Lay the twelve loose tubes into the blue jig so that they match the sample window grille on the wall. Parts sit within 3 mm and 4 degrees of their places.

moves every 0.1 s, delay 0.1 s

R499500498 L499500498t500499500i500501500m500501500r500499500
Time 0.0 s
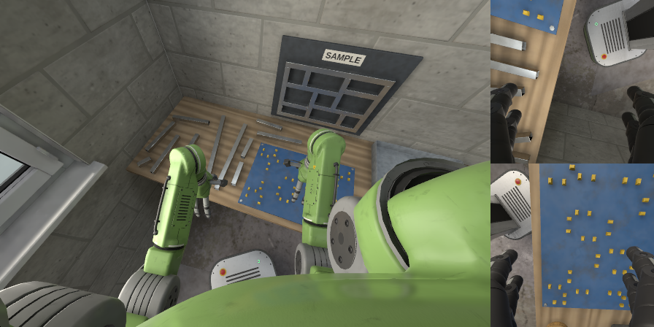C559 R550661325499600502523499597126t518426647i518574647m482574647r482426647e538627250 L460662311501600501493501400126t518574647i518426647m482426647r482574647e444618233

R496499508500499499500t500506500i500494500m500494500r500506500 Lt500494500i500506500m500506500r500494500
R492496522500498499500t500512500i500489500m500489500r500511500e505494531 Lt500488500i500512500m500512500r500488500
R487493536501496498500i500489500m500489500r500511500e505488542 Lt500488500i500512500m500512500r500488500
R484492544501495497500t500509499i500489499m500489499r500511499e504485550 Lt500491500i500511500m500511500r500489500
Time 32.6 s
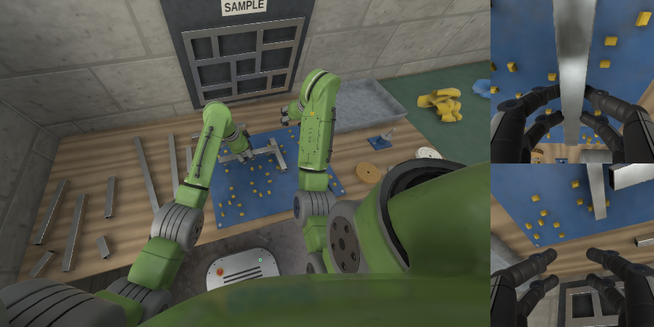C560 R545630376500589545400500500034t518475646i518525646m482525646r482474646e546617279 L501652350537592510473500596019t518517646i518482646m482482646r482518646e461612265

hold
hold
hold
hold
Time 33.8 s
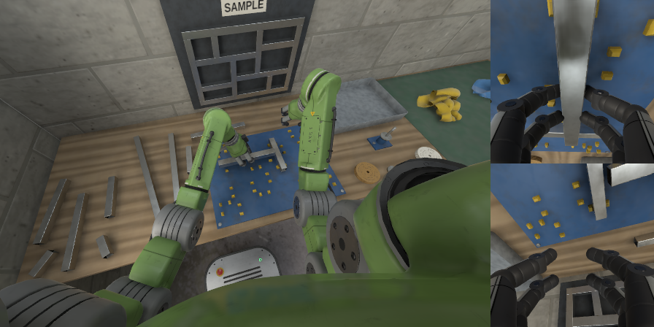C560 R545629377500589545400500500034t518475646i518525646m482525646r482474646e545617280 L499660351537592510473500596019t518517646i518482646m482482646r482518646e460614266

L502508497
L501506498
L500507498
L499509497
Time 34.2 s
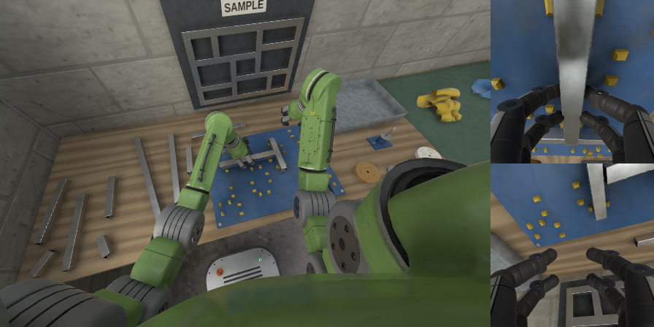C560 R545629377500589545400500500034t518475646i518525646m482525646r482474646e545617280 L500663351537592510473500596019t518517646i518482646m482482646r482518646e460616266

L499506497
hold
hold
hold
hold
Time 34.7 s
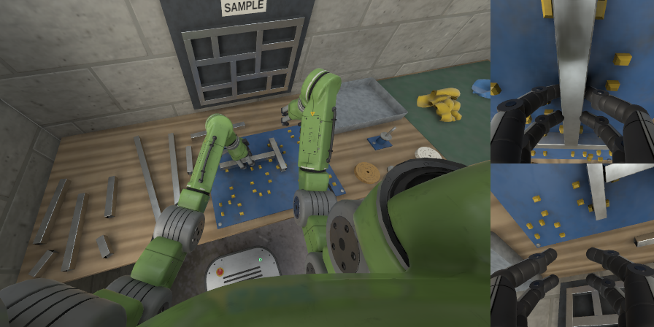C560 R545629377500589545400500500034t518475646i518525646m482525646r482474646e545617280 L500665351537592510473500596019t518517646i518482646m482482646r482518646e460616266

hold
L500501496
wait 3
L500502497t500491497i500513495m500513495r500488496
Lt500499500i500501500m500501500r500499500
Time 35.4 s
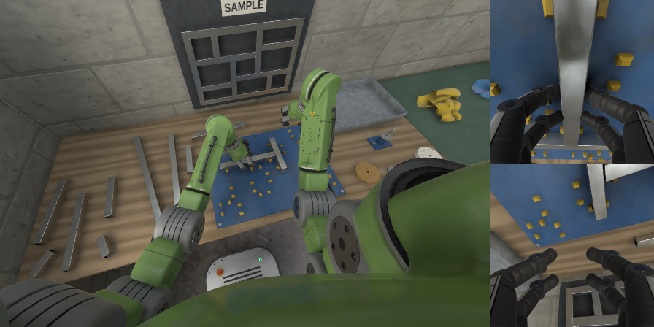C560 R545629377500589545400500500034t518475646i518525646m482525646r482474646e545617280 L500665351537592510473500596019t518517646i518482646m482482646r482518646e460617265

L499502497t500501500i500499500m500499500r500501500
Lt500502500i500499500m500499500r500501500
L499500497t500502500i500498500m500498500r500502500
L499495497t500502500i500497500m500498500r500502500
L500482497t500505500i500495500m500495500r500505500
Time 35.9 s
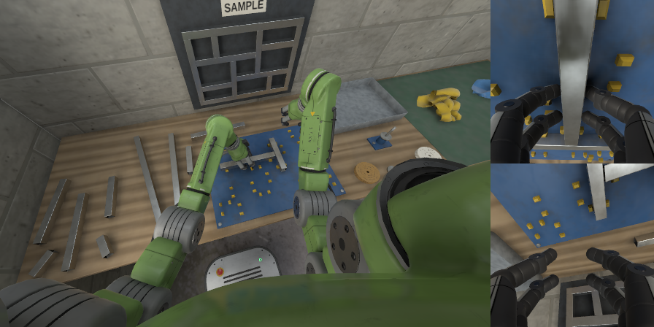C560 R545629377500589545400500500034t518475646i518525646m482525646r482474646e545617280 L500665351537592510473500596025t518520646i518480646m482480646r482521646e460617266

L497470497
L483472497500499500500m500496500
L467482496500498501500
L453490493499496501500i500499500
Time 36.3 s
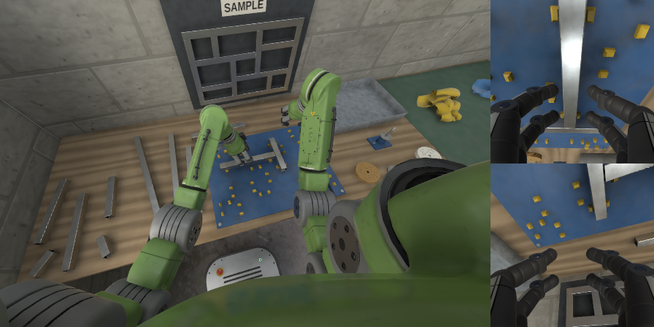C560 R545629377500589545400500500034t518475646i518525646m482525646r482474646e545617280 L495655351537592511472500596033t518525646i518475646m482475646r482525646e459613266

L446493489499495502500
L444495485499493503500
L444497483499492503500
L445498481499492503500
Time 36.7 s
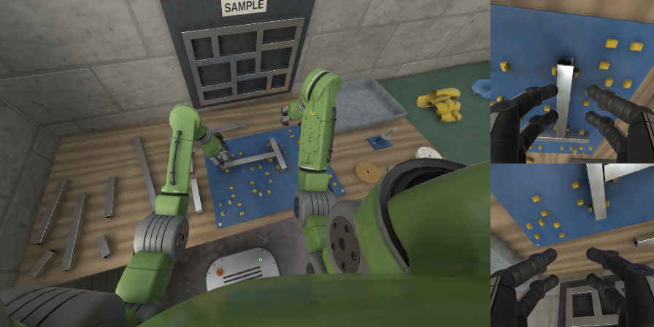C560 R545629377500589545400500500034t518475646i518525646m482525646r482474646e546617280 L474652347533593513463500593034t518525646i518475646m482475646r482525646e452613260

L446499480498492503500
L446500479498492503500
L446500478498491503500
L446500476498491503500
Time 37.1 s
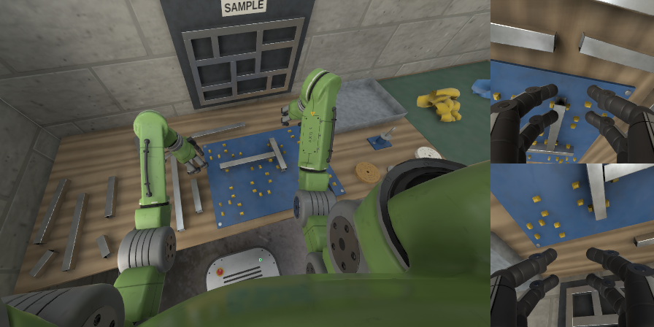C560 R545629377500589545400500500034t518475646i518525646m482525646r482474646e546617280 L450651339528595515453500588034t518525646i518475646m482475646r482525646e446613253

L447500475498490503500
L447501475498490503500
L448501474498490503500
L448501473498490503500
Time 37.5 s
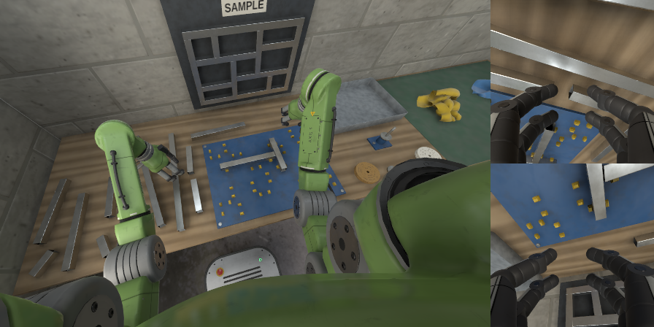C560 R545629377500589545400500500034t518475646i518525646m482525646r482474646e546617280 L428650329523596516441500580034t518525646i518475646m482475646r482525646e442612246

L449502472498490503500
L449502471498490503500
L450502470498489503500
L450501469497489503500
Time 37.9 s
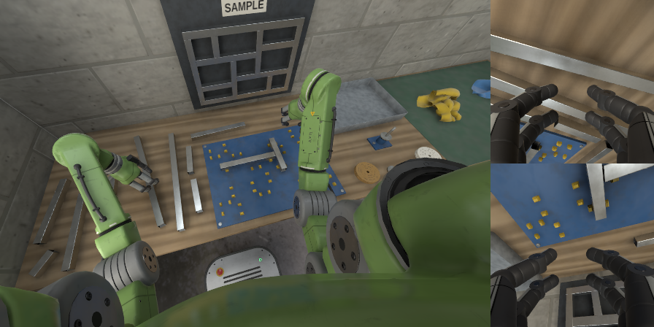C560 R545629377500589545400500500034t518475646i518525646m482525646r482474646e546617280 L406650318517597517429500571034t518525646i518475646m482475646r482525646e439612242

L451501468497489503500
L452502467497490503500
L453503466497490502500
L454502466498490502500
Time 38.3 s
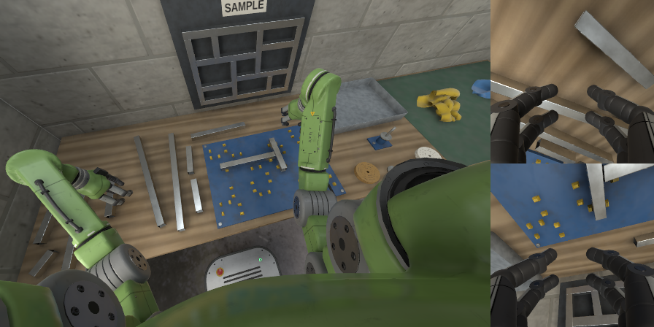C560 R545629377500589545400500500034t518475646i518525646m482525646r482474646e546617280 L386651305512598515419500559034t518525646i518475646m482475646r482525646e434611240

L455502465498490502500
Re498497514 L455502463497490503500e473503508
L456502462497490503500e473502508
Re498497514 L457501461497490502500e471501506
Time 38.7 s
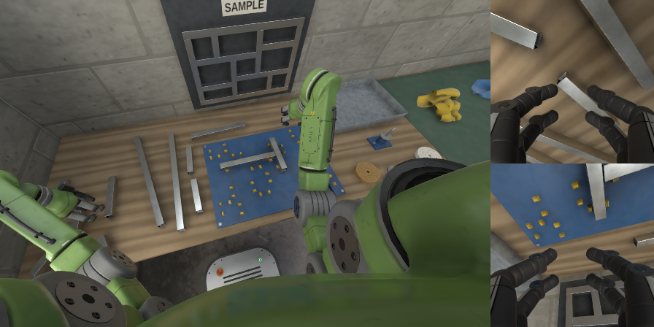C560 R545629377500589545400500500034t518475646i518525646m482525646r482474646e546616280 L366651290507599513412500547034t518525646i518475646m482475646r482525646e427610239

L459501460497491502500
L461502459497493502500
L462502458497494502500
L464502456497494502500
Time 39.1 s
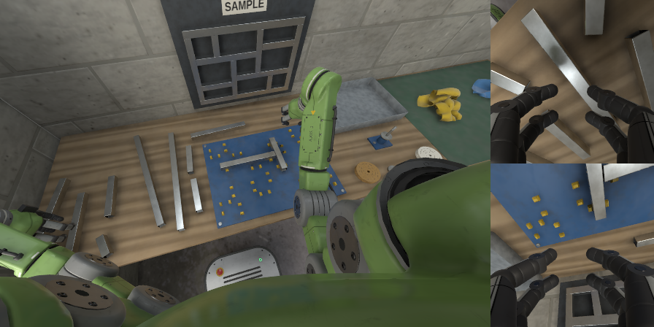C560 R545628377500589545400500500034t518475646i518525646m482525646r482474646e546616280 L349651273504599510407500536034t518525646i518475646m482475646r482525646e418610237

L467503456498495502500
L474502460498497501500
L481502468498499501500
L490501481
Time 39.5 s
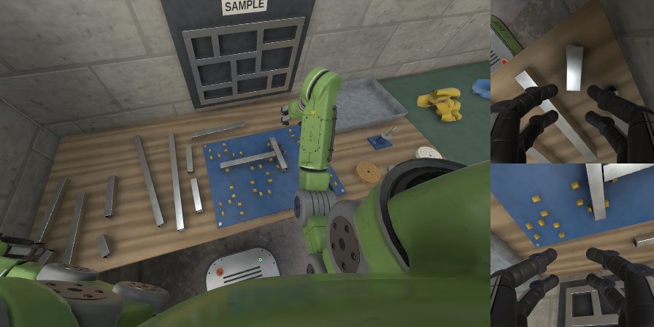C560 R545628377500589545400500500034t518475646i518525646m482525646r482474646e546616280 L336652256503600508405501530034t518525646i518475646m482475646r482525646e409609232

hold
hold
hold
hold
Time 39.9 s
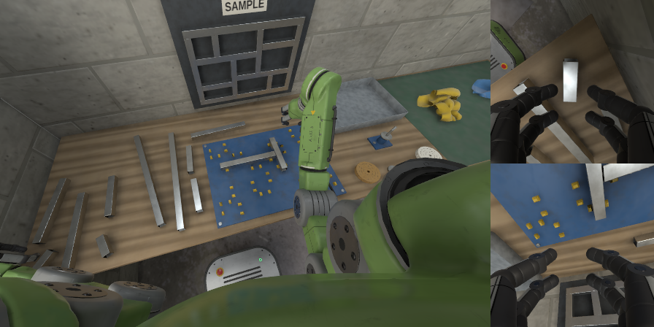C560 R545628377500589545400500500034t518475646i518525646m482525646r482474646e546616280 L334652253502600507405500530034t518525646i518475646m482475646r482525646e407609231

hold
hold
L502515499
L502528500500501500500
L502529499
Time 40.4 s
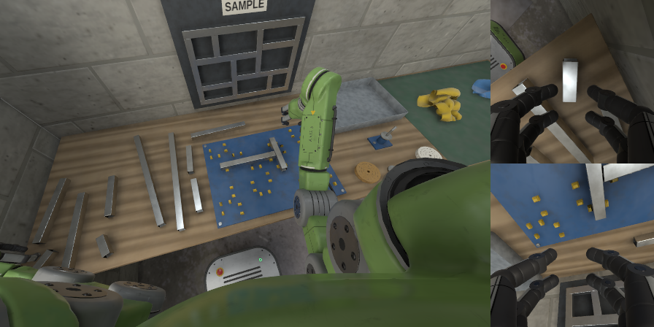C560 R545628377500589545400500500034t518475646i518525646m482525646r482474646e546616280 L334654253502600507405500530034t518525646i518475646m482475646r482525646e407611231

L501521499
L501515498
L502510499t500498500i500502500m500502500r500498500
L502506499t500495500i500504500m500504500r500496500
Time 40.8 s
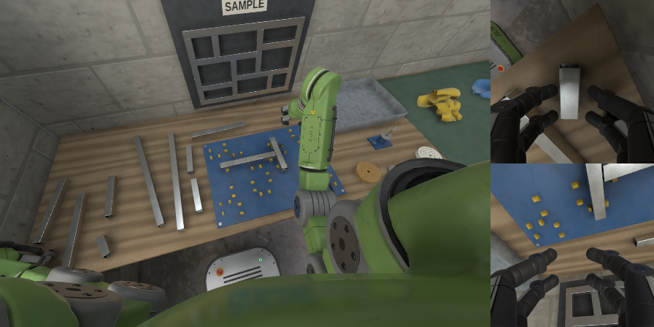C560 R545628377500589545400500500034t518475646i518525646m482525646r482474646e546616280 L334664253502600507405500531034t518525646i518475646m482475646r482525646e408616231

L502504499
Lt500495500i500504500m500504500r500496500
Lt500495500i500504500m500504500r500496500
Li500504500m500504500r500496500
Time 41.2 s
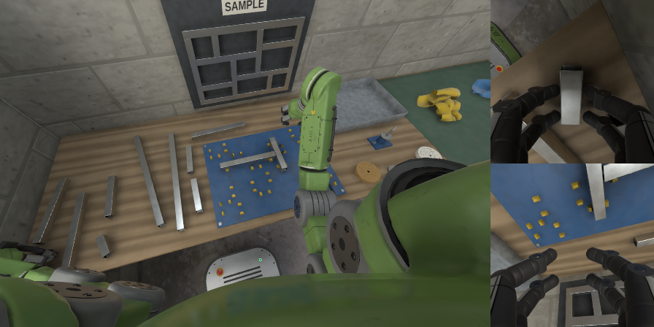C560 R545628377500589545400500500034t518475646i518525646m482525646r482474646e546616280 L334666253502600507405500531026t518520646i518478646m482478646r482521646e409617231

Lt500501500i500501500m500504500r500496500
Lt500492497i500512496m500512496r500488496
Lt500483493i500524490m500523490r500477490
Lt500479490i500529486m500528486r500472486
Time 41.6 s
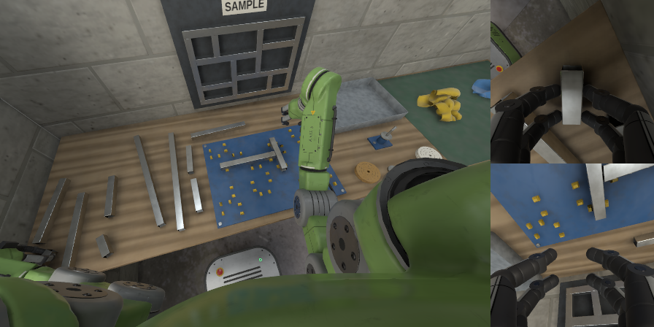C560 R545628377500589545400500500034t518475646i518525646m482525646r482474646e546616280 L334666253502600507405500531022t518519647i518480646m482481647r482519647e409617231

Lt500481492i500526488m500526488r500474488
L502500499t500483492i500525489m500524489r500477489
L503499500t500484493i500524490r500477490
Lm500523490r500478490
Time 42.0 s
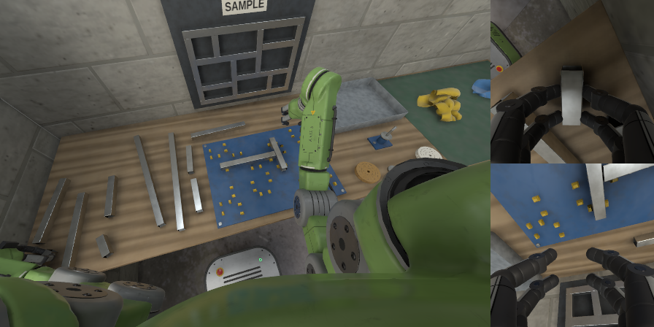C560 R545628377500589545400500500034t518475646i518525646m482525646r482474646e546616280 L334666253502600507405500531019t518516646i518482646m482482646r482517646e409617231

hold
hold
L501494498
L502487498
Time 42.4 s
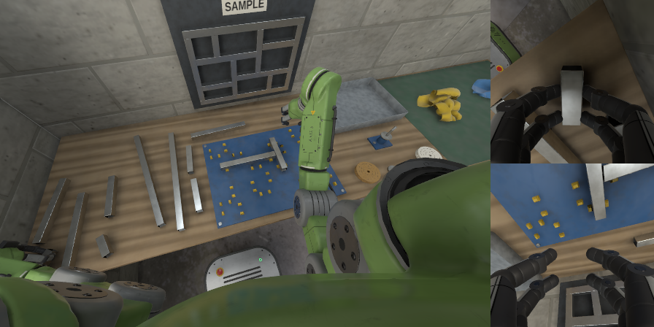C560 R545628377500589545400500500034t518475646i518525646m482525646r482474646e546616280 L334666254502600507405500531019t518517646i518481646m482482646r482517646e409617231

L502474499
L503467501
L510472512500499500500
L520485526500498500500
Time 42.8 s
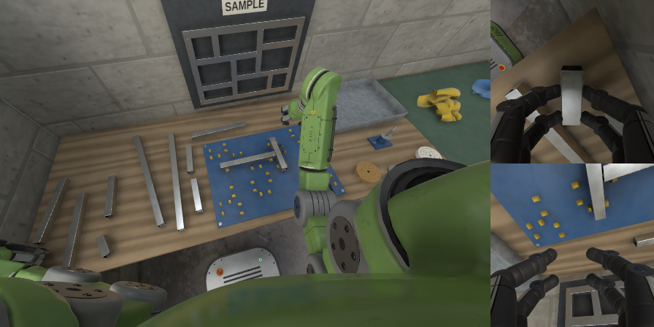C560 R545628377500589545400500500034t518475646i518525646m482525646r482474646e546616280 L335656254502600507405500531019t518517646i518481646m482482646r482517646e409612232

L529494536500497500500
L535496539500496499500
L539497539500496499500
L540498538501496500500
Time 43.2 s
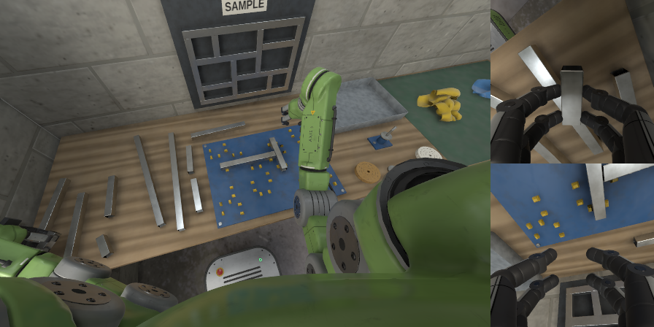C560 R545628377500589545400500500034t518475646i518525646m482525646r482474646e546616280 L345652268501600506404500527019t518517646i518481646m482482646r482517646e416610235

L541499537501496500500
L542499536501496499500
L543500536501495499500
Re499497514 L544501535500495499500e509501516
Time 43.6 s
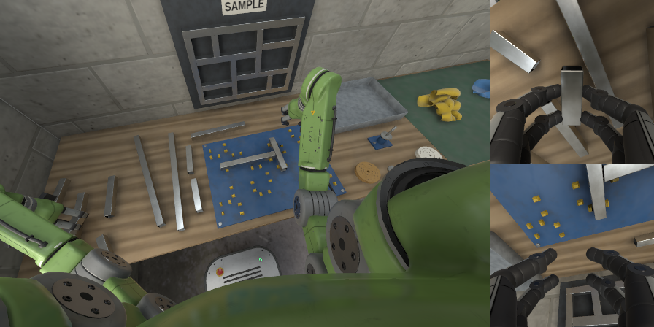C560 R545628377500589545400500500034t518475646i518525646m482525646r482474646e546616280 L361651285501600506402499521019t518517646i518481646m482482646r482517646e426610238

L544501534500496499500
L544501533501496499500
L546501531501495499500
L546501530500495499500
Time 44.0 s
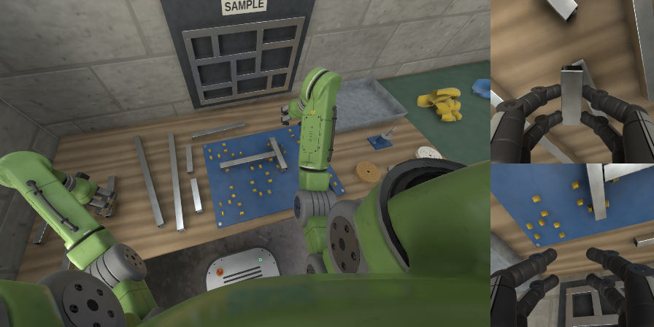C560 R545629377500589545400500500034t518475646i518525646m482525646r482474646e546615280 L379651300500600506401499515019t518517646i518481646m482482646r482517646e433610240

L546501530500495499500
L546502530501495499500
L547502529501496500500
L547502528501496500500
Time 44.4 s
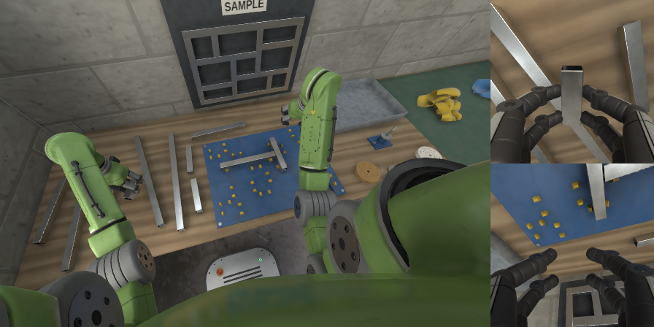C560 R545628377500589545400500500034t518475646i518525646m482525646r482474646e546615280 L397651314500600506400500507019t518517646i518481646m482482646r482517646e438608243

L548501527501495499500
L548501526501495499500
L548502526500495499500
L548502525500495499500
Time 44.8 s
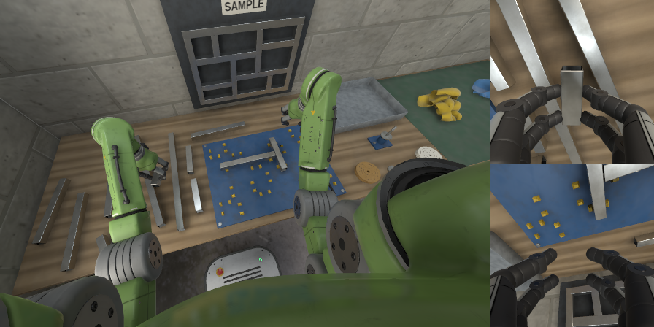C560 R545628377500589545400500500034t518475646i518525646m482525646r482474646e546615280 L417651327499600507400499500019t518517646i518482646m482482646r482517646e442607247

L548502524501495500500
L549502524501495500500
L549502523501495499500
L549501522501495499500
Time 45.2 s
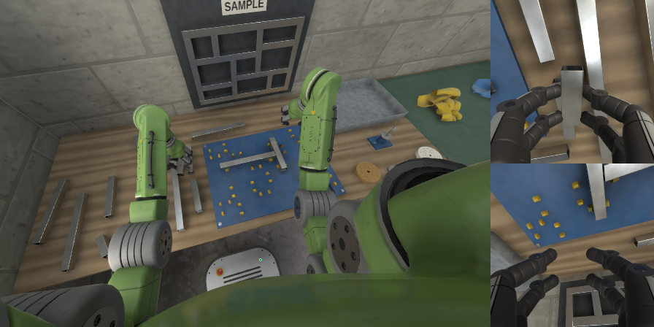C560 R545629377500589545400500500034t518475646i518525646m482525646r482474646e546615280 L437652339499600506400499492019t518517646i518482646m482482646r482517646e447604255

L549502521500495499500
L549502521500495500500
L550502520501495500500
L550502519501494499500
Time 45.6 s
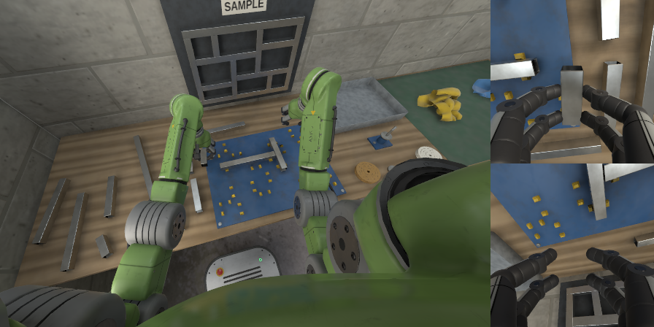C560 R545628377500589545400500500034t518475646i518525646m482525646r482474646e545615280 L458652350498600506401499485019t518517646i518482646m482482646r482517646e454601266

L549503518501494499500
L547502517501494499500
L540502513501495500500
L532501509501496499500
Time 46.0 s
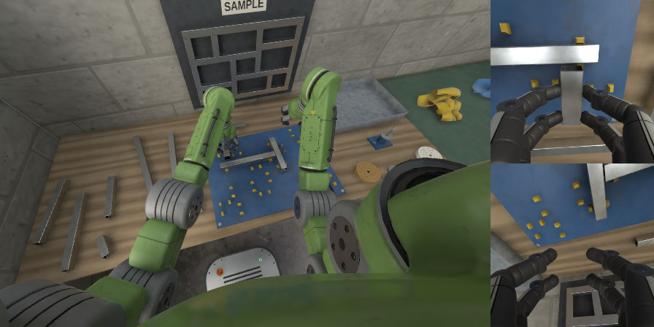C560 R545629377500589545400500500034t518475646i518525646m482525646r482474646e545615279 L479653360498600506403499476019t518517646i518482646m482482646r482517646e463596276

L517501503501497499500
hold
hold
L498500497
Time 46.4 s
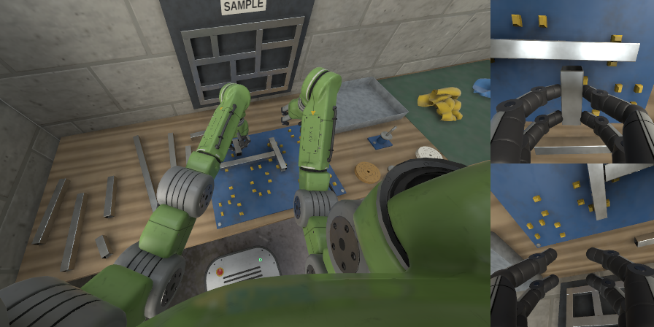C560 R545629376500589545400500500034t518475646i518525646m482525646r482474646e545615279 L488654363498600506404499472019t518517646i518482646m482482646r482517646e467593280

hold
hold
L498509496500501500500
L498517496500502500500
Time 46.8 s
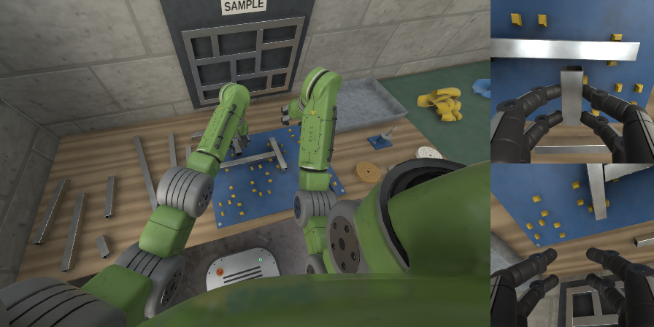C560 R545629377500589545400500500034t518475646i518525646m482525646r482474646e545615279 L488654363498600506404500472019t518517646i518482646m482482646r482517646e468593281

L498518495
L499512494
L499508494
L499507494
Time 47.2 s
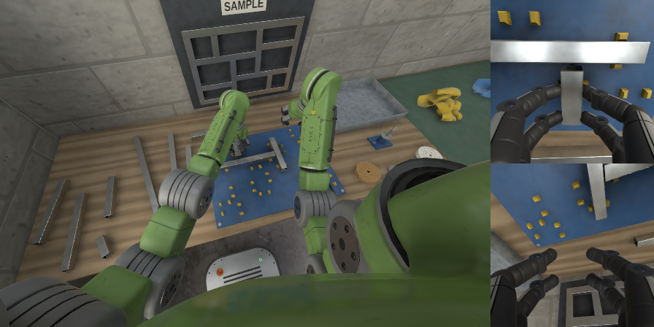C560 R545629377500589545400500500034t518475646i518525646m482525646r482474646e545615279 L488660363498600506404500474019t518517646i518482646m482482646r482517646e467596280

L499508495
L499509496
L499506496
hold
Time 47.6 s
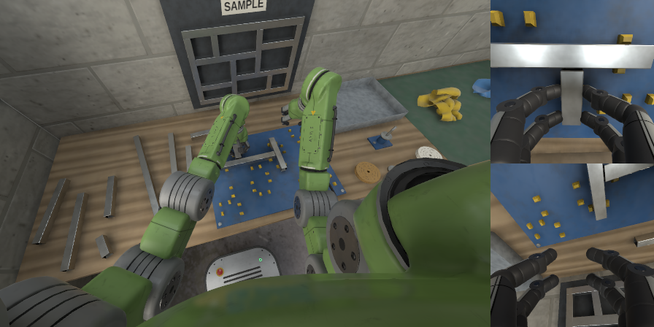C560 R545629377500589545400500500034t518475646i518525646m482525646r482474646e545615279 L487663363498600506404499474019t518517646i518482646m482482646r482517646e467598280

L500500496
hold
Lt500488495i500518493m500517493r500484494
L500501496t500496498i500506498m500506498r500494498
L499502496t500501500i500499500m500499500r500501500
L499502496t500501500r500501500
